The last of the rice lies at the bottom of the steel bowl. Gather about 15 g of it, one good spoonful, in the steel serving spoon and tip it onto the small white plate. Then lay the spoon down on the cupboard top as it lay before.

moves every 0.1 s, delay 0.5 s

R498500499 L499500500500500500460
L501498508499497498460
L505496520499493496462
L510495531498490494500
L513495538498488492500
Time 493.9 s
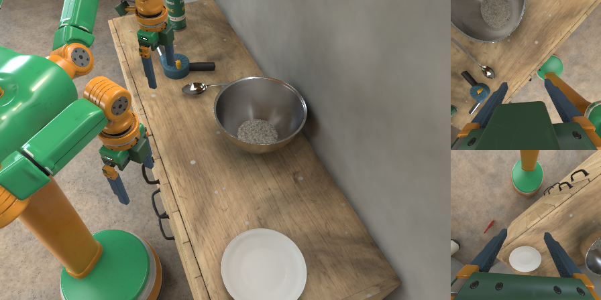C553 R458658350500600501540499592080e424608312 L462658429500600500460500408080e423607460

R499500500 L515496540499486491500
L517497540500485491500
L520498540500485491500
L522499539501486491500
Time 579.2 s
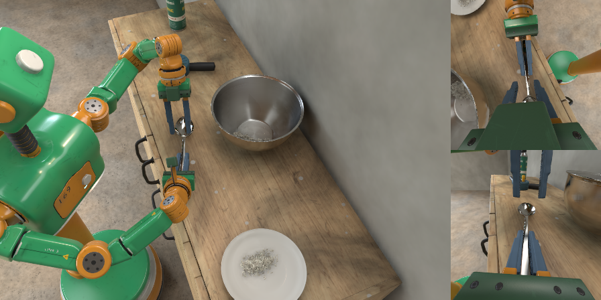C553 R472715409499537593600499502011e431698325 L471698415507592461400506497034e436674465

hold
hold
R499500500500500500500
hold
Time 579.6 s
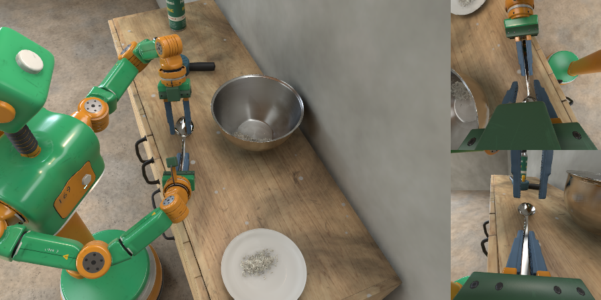C553 R472715409499537593600499502011e431698325 L471698415507592460400506497034e436674465

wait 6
R499500500500500500517
hold
hold
hold
R498499499500500500512
hold
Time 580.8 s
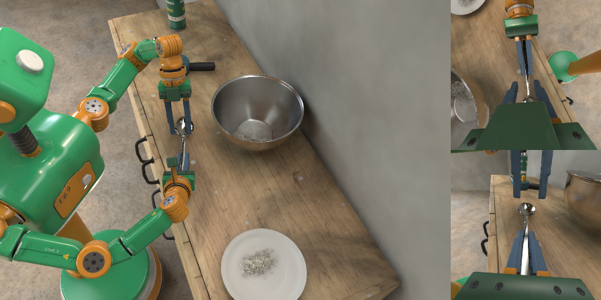C553 R472715409498537593600500502011e431698325 L471698415507592461400506497034e436674465

R498497498
R498487493 L499503500
R498477486 L499507501
R497472478 L498511501500499500500
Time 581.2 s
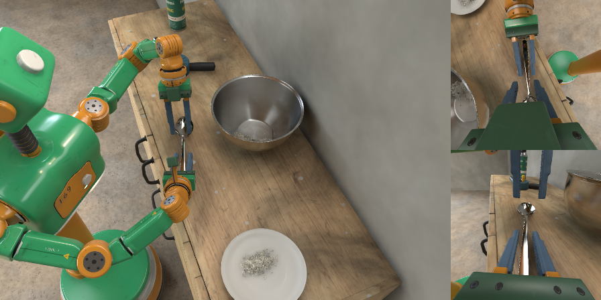C553 R472715409498537593600500502040e431698325 L471698416507592460400506497034e436674465

R497471471 L498514502
R496475465 L498515502500499500500
R496480461 L499515503
R496486459 L499514503
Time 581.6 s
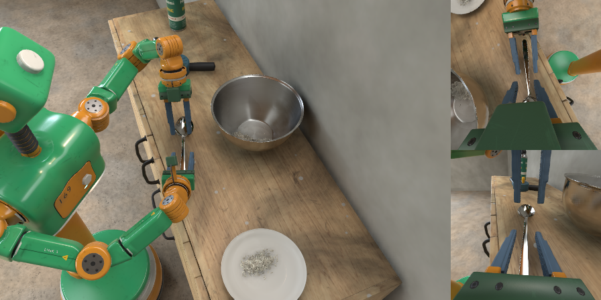C553 R472710406498538593600500502040e431696322 L471700416507592460400506497034e434673465

R496490459 L498513502500499500500
R497494464 L498510501
R497497471 L499507501
R497499484 L499504501
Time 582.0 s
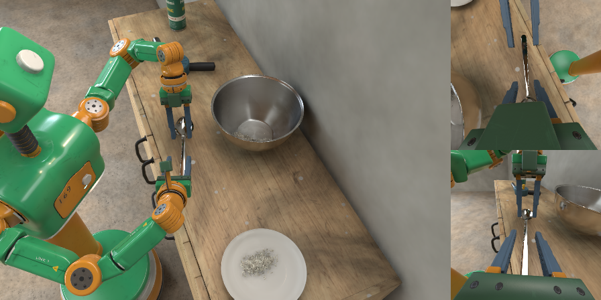C553 R471699391499538593600499501040e429692312 L471706417507591460400506496034e429672467

R498500495
hold
hold
L499505498501500498496
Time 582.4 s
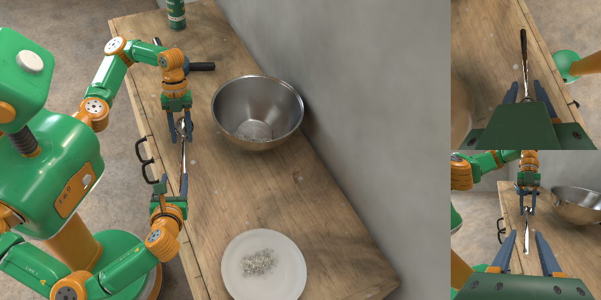C553 R470696376499537593600499502040e426691304 L471711417507591460400505495034e426671467

L499510498500500497490
L499511499
L499508499500501499492
L499506499
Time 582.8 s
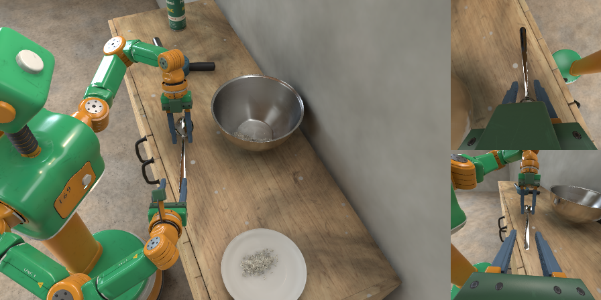C553 R470696375498538593600499502040e426691303 L471711418507591460400505495034e425671467

L499504500
L499502500
hold
hold
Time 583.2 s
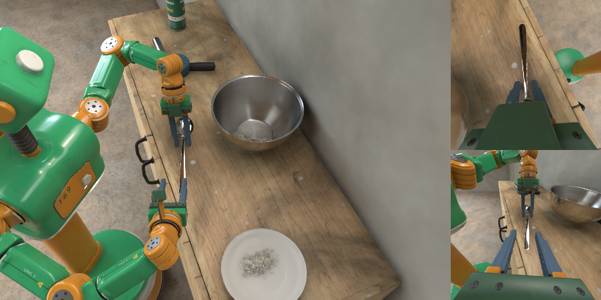C553 R470696375498538593600499502040e426691303 L471716417509591460400508496016e423671468

L499499500500500500484
hold
hold
hold
